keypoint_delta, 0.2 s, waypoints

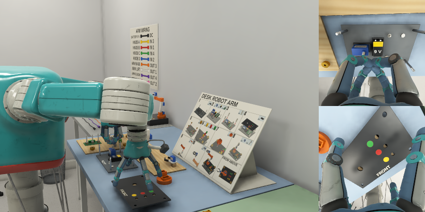R -68 392 867, 0 100 1, -91 1 -42, 126, tips 0 -73 123, 95 0 110, 0 72 124, -96 0 109. L -196 378 1178, 1 100 1, 94 -1 -35, 2, tips 0 8 116, 5 0 114, 0 -7 115, -6 0 114. Base. Camera 450, 0 19 98, 100 1 0

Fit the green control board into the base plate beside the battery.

R500500500t500500500i502500498m500500500r500500500 L492496512517500495483500507t500509507i510500508m500491507r490500508 B500500500
